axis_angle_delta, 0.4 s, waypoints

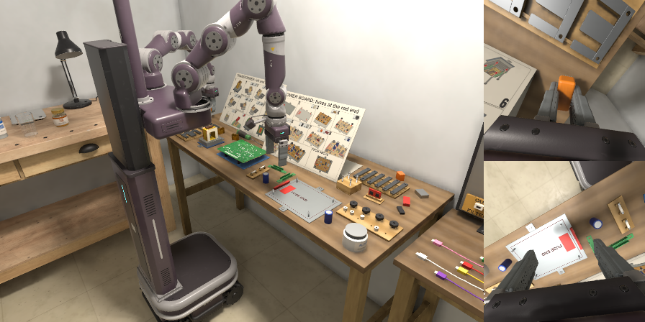R 241 -416 159, -1 0 -100, 30 95 0, 94. L 498 441 74, -1 0 -100, -31 95 0, 23. Base. Camera -437 -1160 678, 51 72 -47, 80 -60 -5

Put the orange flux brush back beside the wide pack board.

right position: 0.0 0.0 0.0; rotation: 1.00 -0.09 -0.02 0.1
left position: 0.0 -0.1 -3.9; rotation: 0.62 -0.79 0.03 0.4; gripper: 0.0
base: -0.1 0.0 0.0
